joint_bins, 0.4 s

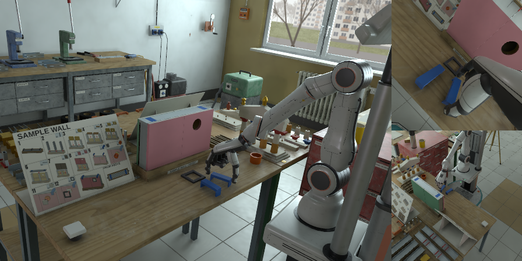R joints 8 -5 143 54 14 -75, 498 1 41, 0 0 -100, 99 17 0, 72, tips 21 3 177, 21 130 178, 9 62 105, -14 57 94, -30 55 85. Torso joints 394. Base. Camera -182 1142 759, 55 -75 -36, -78 -62 9

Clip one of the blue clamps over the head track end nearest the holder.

128 133 129 157 125 100 135 128 128 128 128 128 128 128 128 128 128 128 128 128 128 128 128 128 128 128
